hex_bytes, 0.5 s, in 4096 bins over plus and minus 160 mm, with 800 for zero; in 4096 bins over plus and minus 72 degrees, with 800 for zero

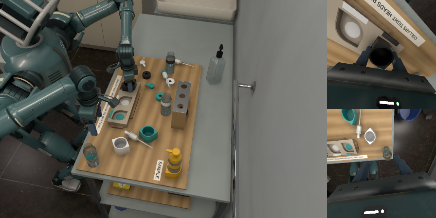R -207 742 537, 1 100 -1, -3 -1 -100, 70. L -137 949 922, 1 100 1, -21 0 98, 57. Base. Camera 1004, 3 78 63, 100 -3 0

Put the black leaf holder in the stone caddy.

8EA706AED8028027F253880281B6FB80B8097F2532800800800
